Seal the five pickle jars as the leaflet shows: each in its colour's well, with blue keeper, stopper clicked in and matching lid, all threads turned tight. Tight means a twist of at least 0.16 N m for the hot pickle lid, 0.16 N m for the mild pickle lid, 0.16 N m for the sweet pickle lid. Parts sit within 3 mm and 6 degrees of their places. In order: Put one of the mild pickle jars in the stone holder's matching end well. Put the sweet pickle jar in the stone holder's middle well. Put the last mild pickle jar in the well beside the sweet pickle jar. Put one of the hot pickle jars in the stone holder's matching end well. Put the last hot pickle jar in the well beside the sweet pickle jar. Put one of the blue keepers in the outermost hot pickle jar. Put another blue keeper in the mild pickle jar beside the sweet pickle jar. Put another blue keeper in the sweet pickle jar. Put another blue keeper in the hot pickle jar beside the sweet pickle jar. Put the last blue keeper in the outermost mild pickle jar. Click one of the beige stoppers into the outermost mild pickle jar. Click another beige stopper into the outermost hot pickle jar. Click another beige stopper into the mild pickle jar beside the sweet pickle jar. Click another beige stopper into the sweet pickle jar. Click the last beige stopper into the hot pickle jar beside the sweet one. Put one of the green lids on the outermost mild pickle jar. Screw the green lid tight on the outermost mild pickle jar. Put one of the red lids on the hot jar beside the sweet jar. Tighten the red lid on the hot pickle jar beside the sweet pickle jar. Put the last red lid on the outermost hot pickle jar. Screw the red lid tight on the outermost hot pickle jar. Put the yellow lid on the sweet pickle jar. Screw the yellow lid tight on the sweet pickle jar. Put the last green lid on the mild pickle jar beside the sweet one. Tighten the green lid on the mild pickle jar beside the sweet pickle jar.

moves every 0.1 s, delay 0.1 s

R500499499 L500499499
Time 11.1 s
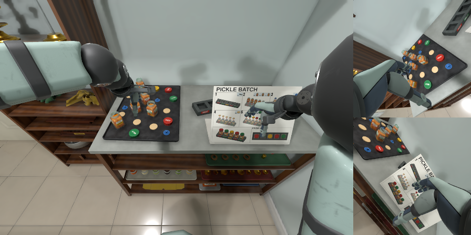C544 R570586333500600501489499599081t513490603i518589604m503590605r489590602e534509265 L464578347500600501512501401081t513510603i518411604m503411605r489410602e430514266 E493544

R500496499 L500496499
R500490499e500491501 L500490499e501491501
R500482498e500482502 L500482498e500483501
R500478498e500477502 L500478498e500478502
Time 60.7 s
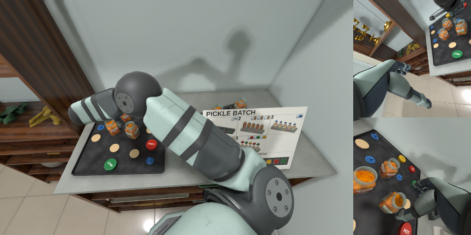C549 R440624358500600500534500594070t513498605i518580606m504580605r489581602e483543304 L405579259500600501563500422081t513510603i518411604m503411605r489410602e406527176 E461549

R503533504
R502534502
R502530500
R502521500
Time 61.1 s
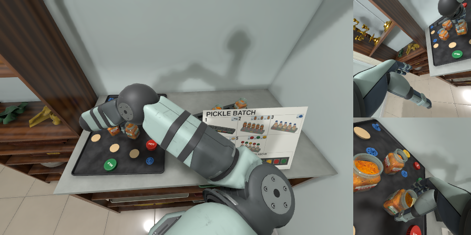C549 R440637359501600500534500594072t513497605i518582605m503581605r489582602e481552306 L405579259500600501563500422081t513510603i518411604m503411605r489410602e406527176 E461549

R502514499
R502508500
hold
hold
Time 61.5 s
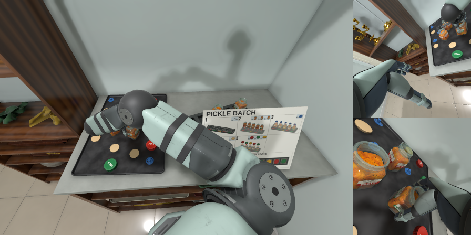C549 R441643359500600500534500594072t513497605i518582605m503581605r489582602e480557307 L405579259500600501563500422081t513510603i518411604m503411605r489410602e406527176 E461549

hold
Rt500503500i500497500m500496500r500497500
R501500499t500504500i500496500m500495500r500496500
Ri500496500m500495500r500496500
Rt500503500i500496500m500495500r500496500
Rt500503500i500496500m500495500r500495500
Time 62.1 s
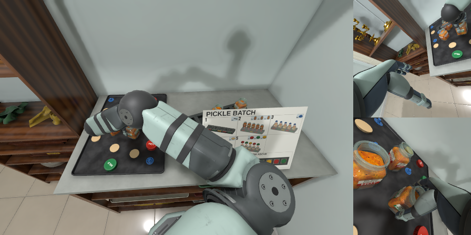C549 R441643359500600500534500594065t513500605i518578606m504577605r489578602e480557307 L405579259500600501563500422081t513510603i518411604m503411605r489410602e406527176 E461549

Rt500504500i500496500m500495500r500495500
Ri500496500m499500500r500495500
Rt500503500i500496500m500501500r500495500
Rt500503500i500496500m500501500r500495500
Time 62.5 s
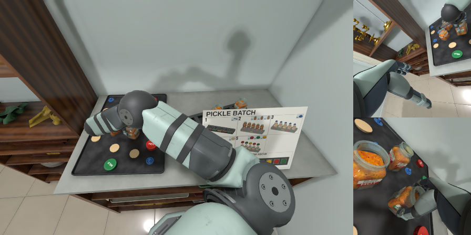C549 R441643359500600500534500594057t513504605i518573605m503573605r489573602e479557307 L405579259500600501563500422081t513510603i518411604m503411605r489410602e406527176 E461549

Rt500503500i500501500r500495500
Rt500499500i500501500r501500500
Rt500507500i500496500m500497500r500499500
Rt500516499i500490500m500495500r500498500
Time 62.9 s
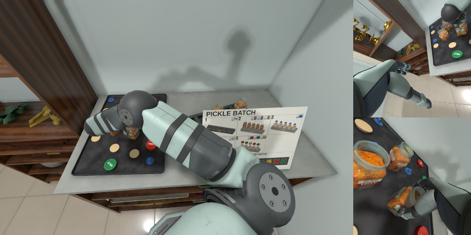C549 R441643359500600500534500594056t513505605i518573605m503574605r489570602e479557307 L405579259500600501563500422081t513510603i518411604m503411605r489410602e406527176 E461549

Rt501522497i500487499m500494499r500497499
R502496500r501496499
R502490500t501522497i499486498m500493499
R506482501500501501500
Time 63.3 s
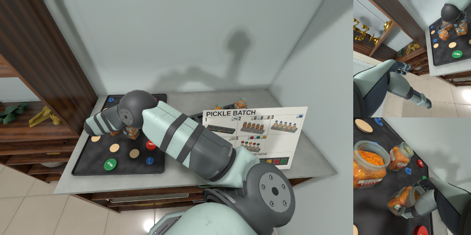C549 R441643359500600500534500594051t514508605i518571606m503571605r489569602e480557307 L405579259500600501563500422081t513510603i518411604m503411605r489410602e406527176 E461549

R513476503500503501500r500496500
R526474506500505500500
R539479508500509500500
R549484510500512500500e527480520
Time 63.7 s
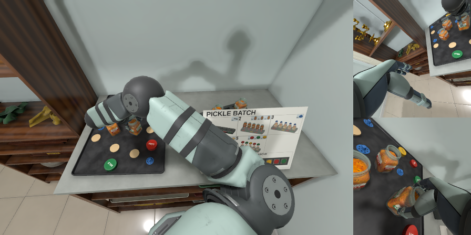C549 R448634360500600500539500592051t514507605i517570605m503571605r489569602e484549309 L405579259500600501563500422081t513510603i518411604m503411605r489410602e406527176 E461549

R552487511500513500500
R554486512500513500500
R553486511500513500500
R553486511500513499500
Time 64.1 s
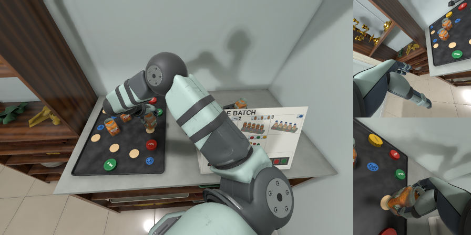C549 R469629365499600500556500583051t514507605i517570605m503571605r489569602e496540316 L405579259500600501563500422081t513510603i518411604m503411605r489410602e406527176 E461549

R553486511500512499500
R553486511500513500500t499522497i500487499
R552486511500513500500
R553486511500513500500
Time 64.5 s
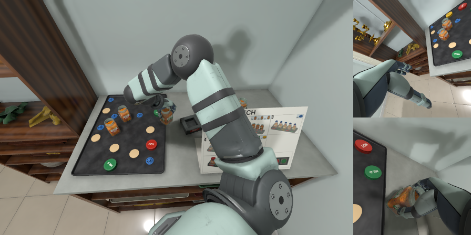C549 R490624369500600500570500571051t514507605i517570605m503571605r489569602e510533322 L405579259500600501563500422081t513510603i518411604m503411605r489410602e406527176 E461549

R553487511500513499500e527488502
R553487511500513499500e524489500
R552486511500513500500
R552486511500513500500
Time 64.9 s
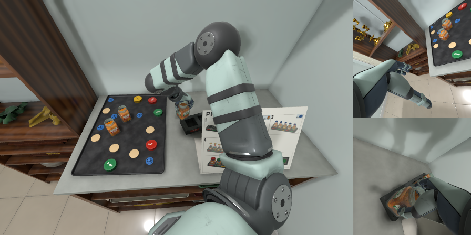C549 R512619374500600500582500557051t513507605i518571605m503571605r489569602e522529323 L405579259500600501563500422081t513510603i518411604m503411605r489410602e405527176 E461549

R552486511500513500500
R548487510500512500500
R543489508500510500500
R534491506500508499500e509497498
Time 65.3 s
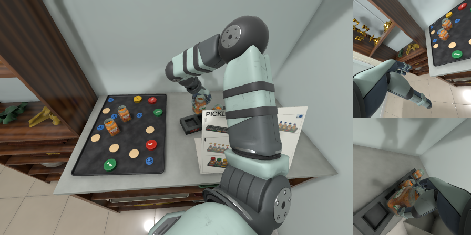C549 R532614379499600500591501541051t513507605i518571605m503571605r489569602e534526324 L405579259500600501563500422081t513510603i518411604m503411605r489410602e405527176 E461549

R525492504500506499500e501496497
R513494502e498498498
R505496500501501500500e499500500
R501498499
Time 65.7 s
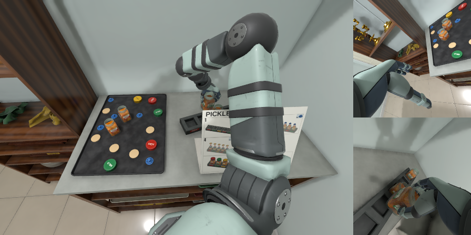C549 R541612381500600500594500535051t513507605i518571605m503571605r489569602e537525323 L405579259500600500563500422081t513510603i518411604m503411605r489410602e405527176 E461549

hold
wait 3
R499498498
hold
hold
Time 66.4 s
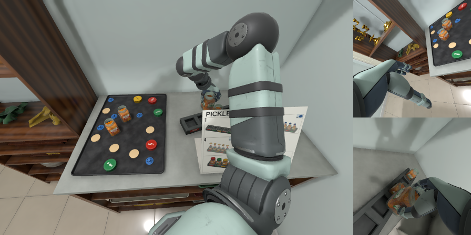C549 R541612381500600500594500535051t513507605i518571605m503571605r489569602e538525323 L405579259500600500563500422081t513510603i518411604m503411605r489410602e405527176 E461549

R500499498
hold
R500500499
R501508499
R501520500
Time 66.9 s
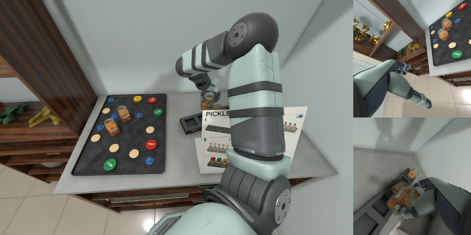C549 R541612381500600500594500535051t513507605i518571605m503571605r489569602e537525323 L405579259500600500563500422081t513510603i518411604m503411605r489410602e405527176 E461549

R501533501
R501540502499501500500
R501538501
R501529500
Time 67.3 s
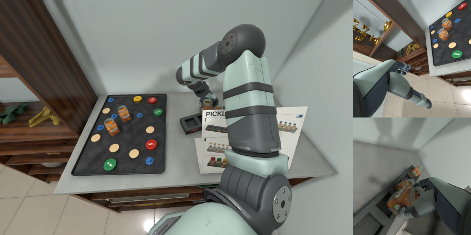C549 R541625381500600499594500534051t513507605i518571605m503571605r489569602e536532329 L405579259500600501563500422081t513510603i518411604m503411605r489410602e405527176 E461549

R501520499
R500514498
R500511498
R500511499t498522497
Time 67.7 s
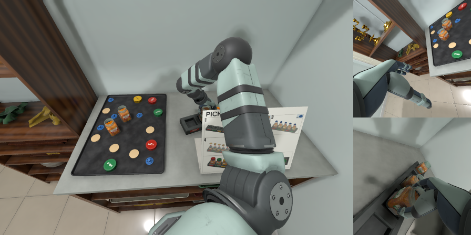C549 R541636382500600499594500534051t513507605i518571605m503571605r489569602e534538332 L405579259500600500563500422081t513510603i518411604m503411605r489410602e405527176 E461549

R501512499
R500511499
R500506498
hold
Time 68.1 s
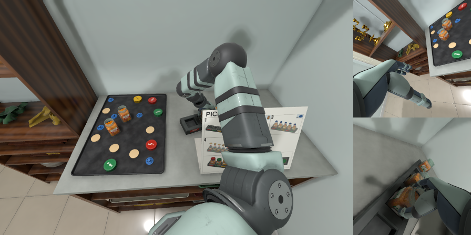C549 R541641382500600499594500534051t512507605i518570605m503571605r489569602e533542334 L405579259500600500563500422081t513510603i518411604m503411605r489410602e405527176 E461549

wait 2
Rt500512499i500493500m500497500r500498500
R500498499t500501500i500499500m500499500r500499500
Rt500499500i500501500m500501500r500501500
hold
R500497498t499500500i500501500m500501500r500501500
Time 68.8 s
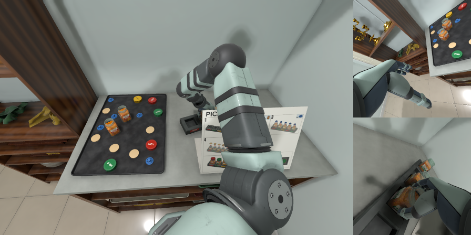C549 R541641382500600499594500534054t512506605i518572605m503572605r489570602e533542334 L405579259500600500563500422081t513510603i518411604m503411605r489410602e405527176 E461549

R500495498t500499500i500501500m500501500r500502500
R501486499t500496500i500504500m500505500r500505500
R500474499500499500500t500495500i500507500m500506500r500508500
R495463498500497500500i500505500
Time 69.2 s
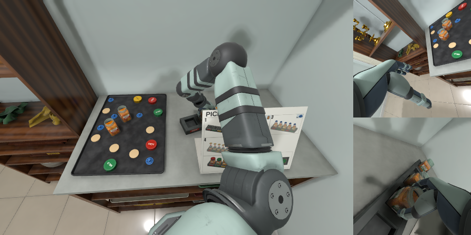C549 R541639382500600499594500534057t512504605i518574605m503574605r489573602e534540333 L405579259500600500563500422081t513510603i518411604m503411605r489410602e405527176 E461549

R488458497500494500500t501498500m500502500
R475466495500488500500
R464480493500483500500
R457491492500481500500
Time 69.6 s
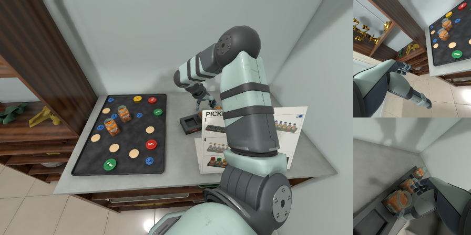C549 R536624381500600499590500543066t512500605i518579606m503579605r489579602e534530327 L405579259500600501563500422081t513510603i518411604m503411605r489410602e405527176 E461549

R455497492500480500500
R455500491500480500500
R455500491500480500500
R456499491500481501500
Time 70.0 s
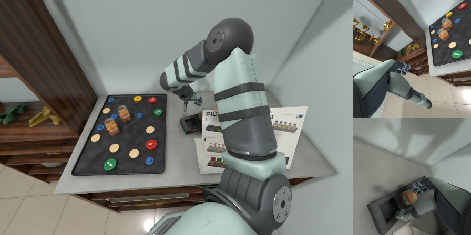C549 R517622378500600499575500566066t513500605i518579606m503579605r489579602e526527323 L405579259500600500563500422081t513510603i518411604m503411605r489410602e405527176 E461549

R455499492500481501500
R455500492500481501500
R456500492500480500500
R456499492500480500500
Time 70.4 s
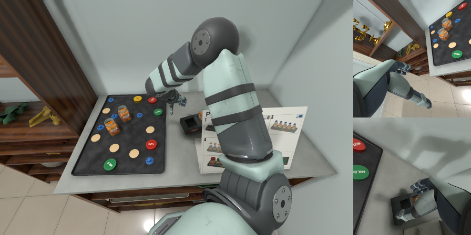C549 R499622375500600499554500584066t513500605i518579606m503579605r489579602e519526320 L405579259500600501563500422081t513510603i518411604m503411605r489410602e405527176 E461549

R456499492500481501500
R456500492500481501500
R457500492500481501500e485505497
R456499492500480501500e486506497
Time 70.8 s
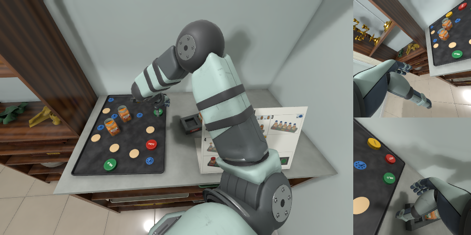C549 R480622372500600499528500596066t513500605i518579606m503579605r489579602e511527317 L405579259500600501563500422081t513510603i518411604m503411605r489410602e406527176 E461549

R456499492500480501500e485506496
R457500491501481500500e484507495
R457500492501481500500
R456500492500481501500
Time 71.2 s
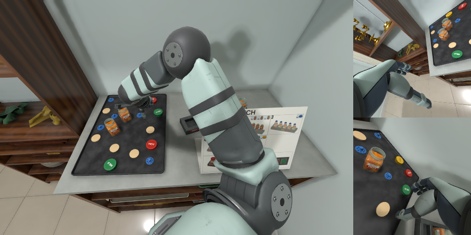C549 R461622369500600500500500600066t513500605i518579606m503579605r489579602e505529315 L405579259500600501563500422081t513510603i518411604m503411605r489410602e406527176 E461549

R455499492500480501500
R457499492500480501500
R456499492500480501500
R456500492500481501500
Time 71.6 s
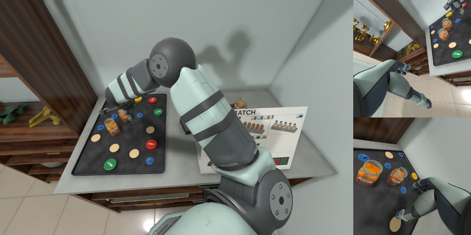C549 R442622366500600500472500596066t513500605i518579606m503579605r489579602e499533313 L405579259500600501563500422081t513510603i518411604m503411605r489410602e406527176 E461549

R457500492500481500500
R458499493500481500500
R461499493500482501500
R469499495500486501500
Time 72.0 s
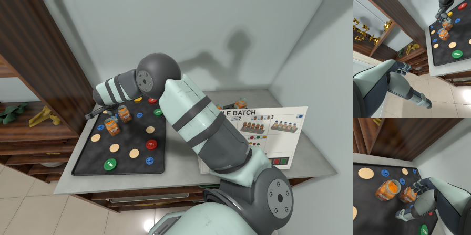C549 R423622363501600500446500584066t513500605i518579606m503579605r489579602e492539312 L405579259500600501563500422081t513510603i518411604m503411605r489410602e406527176 E461549

R480500496500491501500
R491499498500495501500
R498499499
hold
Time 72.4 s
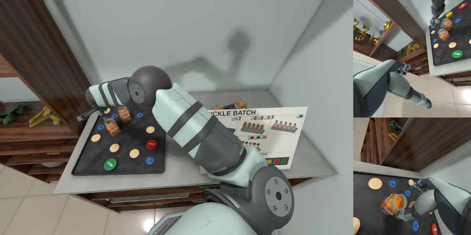C549 R413622361500600500434500575066t513500605i518579606m503579605r489579602e488544311 L405579259500600501563500422081t513510603i518411604m503411605r489410602e406527176 E461549

hold
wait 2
R502499501
R503499501
hold
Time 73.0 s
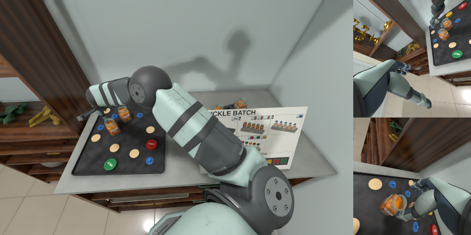C549 R413622361500600500434500575066t513500605i518579606m503579605r489579602e488544311 L405579259500600501563500422081t513510603i518411604m503411605r489410602e406527176 E461549

hold
hold
R502509502500501500500t500497500i500503500m500503500r500503500
R502519504
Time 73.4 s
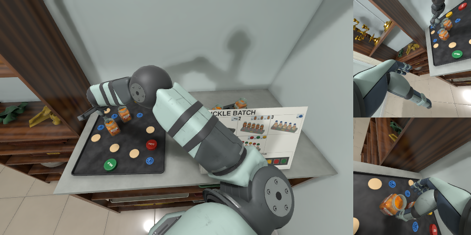C549 R413622361500600500434500575066t513500605i518579606m503579605r489579602e488544311 L405579259500600501563500422081t513510603i518411604m503411605r489410602e406527176 E461549

R502528504t500497500
R502531503500501500500
R502533500
R502529499
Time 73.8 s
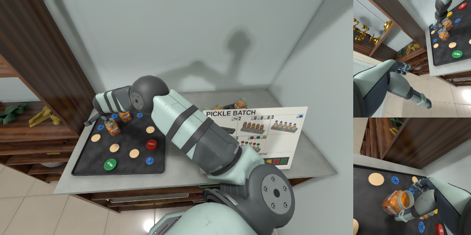C549 R414634363500600500435500576072t513497605i518582605m503582605r489582602e486551313 L405579259500600501563500422081t513510603i518411604m503411605r489410602e406527176 E461549

R502521499
R502514500
R501507500
R501503500
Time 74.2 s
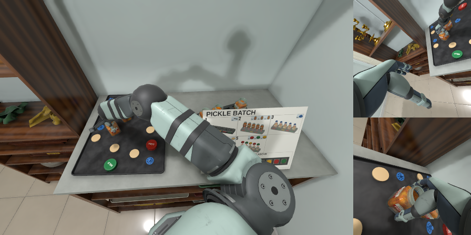C549 R414643363500600500435500576072t513497605i518582605m503582605r489582602e484558314 L405579259500600501563500422081t513510603i518411604m503411605r489410602e406527176 E461549

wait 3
Rt500503500i500497500m500497500r501497500
Rt500504500i500496500m500495500r501496500
Rt500504500i500496500r500496500
Rt500504500i500496500m500495500r500496500
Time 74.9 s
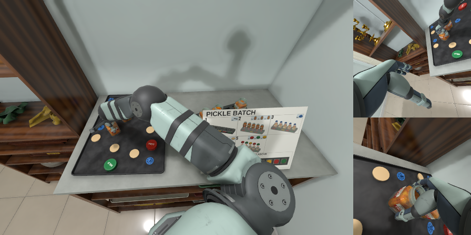C549 R414643363500600500435500576067t513499605i518579606m503579605r490580602e484559314 L405579259500600501563500422081t513510603i518411604m503411605r489410602e406527176 E461549

Rt500504500i500496500m500495500r500496500
Rt500504500i500496500m500495500r500495500
Rt500504500i500496500m501500500r500495500
Rt500504500i500496500m500501500r500495500
Rt500504500i500496500r500495500
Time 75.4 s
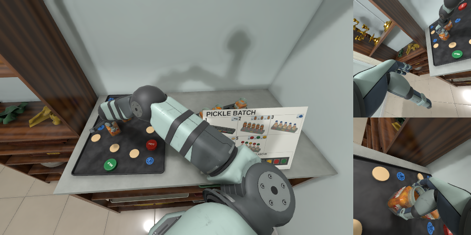C549 R414643363500600500435500576056t513505605i518573605m504574605r490572602e484559314 L405579259500600501563500422081t513510603i518411604m503411605r489410602e406527176 E461549

Ri500501500r500495500
Rt500506500i500497500m500497500r500499500
Rt500515499i500492500m500495500r500498500
Rt501522497i499487499m500493499r500497499
hold
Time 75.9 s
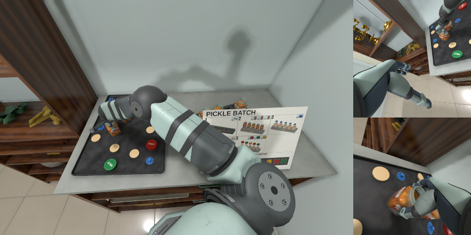C549 R414643363500600500435500576052t513507605i518572605m503573606r489570602e484559314 L405579259500600501563500422081t513510603i518411604m503411605r489410602e406527176 E461549

R502496500t501522497i500486499m500493499r500496500
R502489500
R505481499500502501500
R513473497500505501500
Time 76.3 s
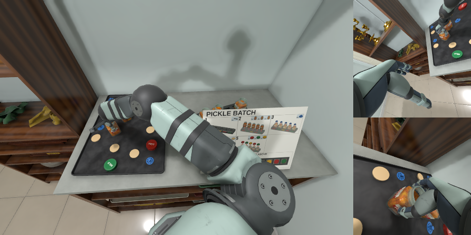C549 R414642363500600500435500576051t513508605i518571605m503572605r489570602e485557314 L405579259500600501563500422081t513510603i518411604m503411605r489410602e406527176 E461549

R523472495500510500500
R531476493500515500500
R536481492500518500500
R538483492500519499500
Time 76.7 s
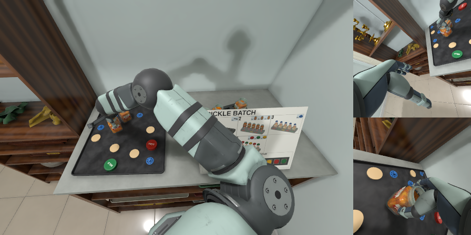C549 R422632361499600500446500584051t513508605i518571606m503572605r489570602e489545313 L405579259500600501563500422081t513510603i518411604m503411605r489410602e406527176 E461549

R538483493500519499500
R537483492500519500500
R537483493500519500500
R539484493500519499500
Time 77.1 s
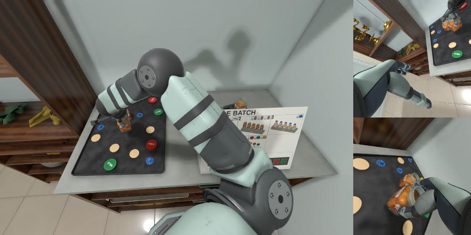C549 R437626358499600500471500596051t513508605i518571606m503572605r489570602e495535311 L405579259500600501563500422081t513510603i518411604m503411605r489410602e406527176 E461549

R539485494500519499500
R539486496500519500500
R539486499500520500500
R539488500500519499500
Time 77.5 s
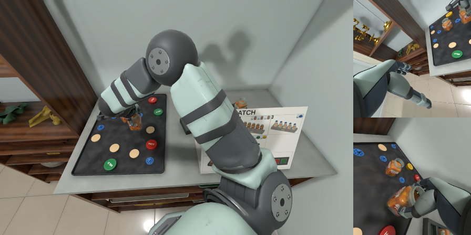C549 R452620356499600500498500600051t513508605i518571606m503572605r489570602e500527309 L405579259500600501563500422081t513510603i518411604m503411605r489410602e406527176 E461549

R540489502500519499500
R540490503500519500500
R540490505500520500500
R541492507500520499500
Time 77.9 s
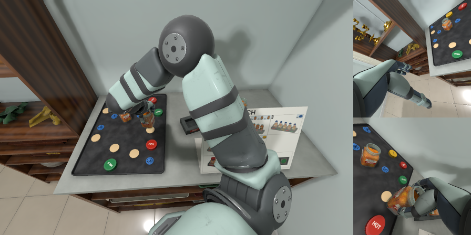C549 R468616356499600500525500597051t513508605i518571606m503572605r489570602e506523309 L405579259500600501563500422081t513510603i518411604m503411605r489410602e406527176 E461549

R540493508500519499500e515499509
R539494509500519500500e516500510
R539495510500519500500t499522496r501496499
R539495512500519500500
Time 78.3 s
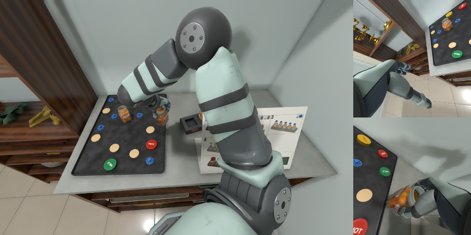C549 R484613359500600500551500586051t513508605i518571606m503572605r489570602e513521312 L405579259500600501563500422081t513510603i518411604m503411605r489410602e406527176 E461549

R538496512500519500500
R538496513500519500500
R538498514500519500500
R538498515500519499500
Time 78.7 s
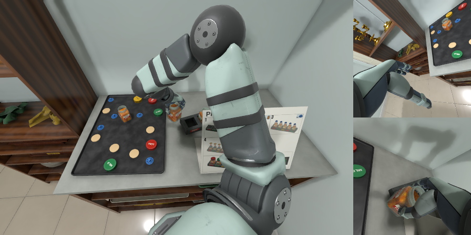C549 R500612365500600500573500568051t512508604i518571606m503571605r490570602e519521315 L405579259500600501563500422081t513510603i518411604m503411605r489410602e406527176 E461549

R537499515500519499500
R536498515500519500500e505505508
R532499513500517500500e502504505
R525498509500513500500e500504504
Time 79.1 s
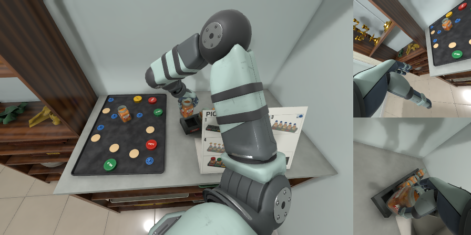C549 R515612371500600500589500546051t512508604i518571606m503571605r490570602e524523319 L405579259500600501563500422081t513510603i518411604m503411605r489410602e405527176 E461549

R515498505500508500500t501522497i499487499
R507498502
hold
hold
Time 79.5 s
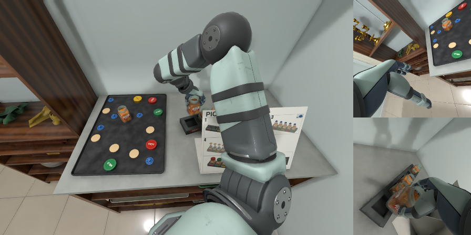C549 R522612374500600500594500534051t513508604i518571606m503571605r490570602e524524320 L405579259500600501563500422081t513510603i518411604m503411605r489410602e405527176 E461549

hold
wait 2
R500498498
R499498498
hold
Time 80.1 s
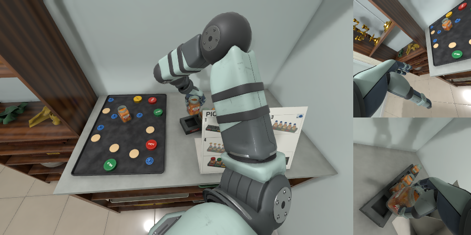C549 R522612374500600500594500534051t513508604i518571606m503571605r490570602e524524320 L405579259500600501563500422081t513510603i518411604m503411605r489410602e405527176 E461549

hold
hold
R501510500
R501523500
